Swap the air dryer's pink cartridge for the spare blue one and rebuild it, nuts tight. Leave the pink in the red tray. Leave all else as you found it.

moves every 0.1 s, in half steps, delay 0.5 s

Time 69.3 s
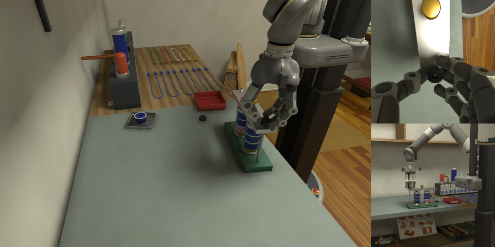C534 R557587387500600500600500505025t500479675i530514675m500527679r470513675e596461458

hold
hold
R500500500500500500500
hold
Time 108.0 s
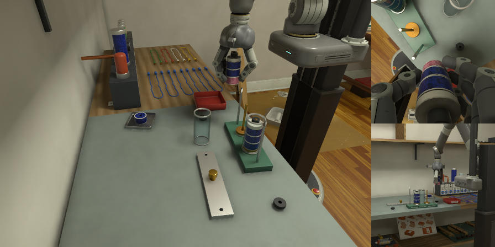C534 R544583454500600499411501546042t500469675i530524677m500535679r470524676e618449468

R482560557501510502500
R490548532501508502500
R495530514501506502500
R499510502
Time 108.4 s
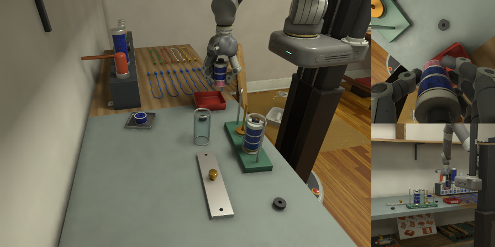C534 R537597476501600500417501556042t500469675i530524677m500535679r470523676e602455464

hold
hold
R502502499
R503522495500498500500
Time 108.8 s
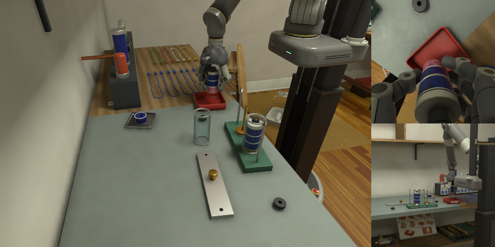C534 R532610489501600499422501563042t500469675i530523677m500535679r470523676e585462462

R504542493
R504554493500496500500
R502556493
R503542497501498502500
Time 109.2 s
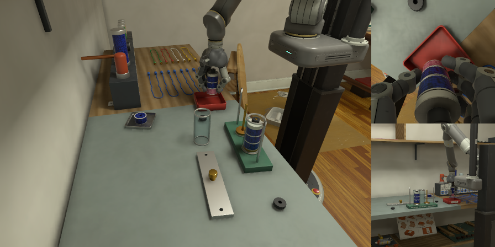C534 R532611490500600500423500564042t500469675i530523677m500535679r470523676e584463462

R502526499
R502510499m500485496
R500502500
hold
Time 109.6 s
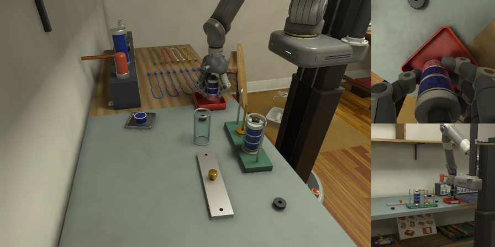C534 R533620488500600500422500562042t500469675i530523677m500535679r470523676e579468461

hold
Rt500507499m500489498
Rt500502500m500496500
Rt500499500i500501500m500501500r500501500
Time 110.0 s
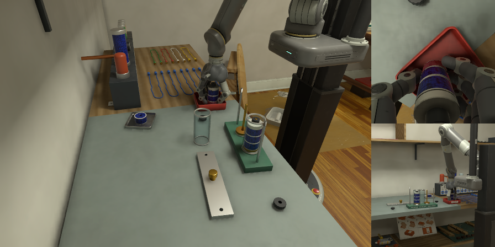C534 R533626488500600500421500562042t500469675i530523677m500535679r470523676e574471460

R500498500t500498500i500502500m500502500r500502500
Rt500497499i500504500m500503499r500504500
Rt500496499i500505500m500504499r500505500
Rt500492500i500514501m500508500r500513501
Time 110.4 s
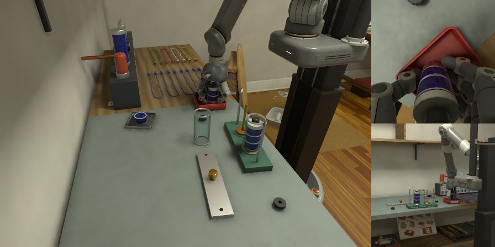C534 R533627488499600500421499562043t500469675i530523677m500535678r470523676e574471460

Rm500504500r500513501
Rt500494501i500510501m500500501r500510501
Rm500498500r500505501
hold
hold
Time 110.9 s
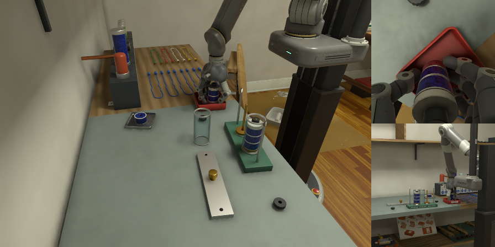C534 R533626488500600500421500562050t500465675i530527677m500538678r470527676e574471461

R500496500
R500474500
R500448500
R500428500e557462503
